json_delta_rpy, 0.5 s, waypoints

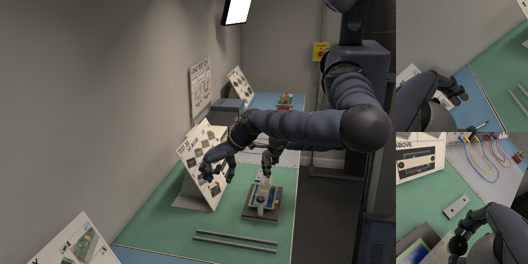R 316 -104 103, 0 0 -100, 31 -95 0, 28, tips 15 25 124, 24 69 125, 6 68 125, -10 43 56, -22 42 51. L 409 359 312, 0 0 -100, -100 0 0, 40, tips 15 -19 124, 24 -74 125, 6 -75 125, -10 -40 66, -21 -39 60. Base. Camera 170 1248 822, 30 -88 -36, -95 -30 -5

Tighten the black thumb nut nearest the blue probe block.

{"right": {"position": {"x": -0.6, "y": 0.8, "z": 1.5}, "rotation": {"roll": -0.1, "pitch": 0.1, "yaw": 51.0}, "grip": 0.37, "thumb": {"thumb_x": -0.3, "thumb_y": -4.4, "thumb_z": 0.0}, "index": {"index_x": 0.0, "index_y": 3.0, "index_z": 0.1}, "middle": {"middle_x": 0.0, "middle_y": 4.6, "middle_z": 0.1}, "ring": {"ring_x": 0.0, "ring_y": -3.0, "ring_z": 4.0}, "little": {"little_x": 1.0, "little_y": -2.0, "little_z": 6.0}}, "left": {"position": {"x": 0.5, "y": -0.2, "z": -0.1}, "thumb": {"thumb_x": -0.1, "thumb_y": -0.1, "thumb_z": 0.0}, "index": {"index_x": -0.1, "index_y": -0.3, "index_z": 0.0}, "middle": {"middle_x": 0.2, "middle_y": -0.1, "middle_z": -0.1}, "ring": {"ring_x": -0.1, "ring_y": -0.1, "ring_z": -0.1}, "little": {"little_x": 0.4, "little_y": 0.0, "little_z": 0.1}}, "base": {"forward": -0.2, "left": 0.0, "turn_left": 0.0}}
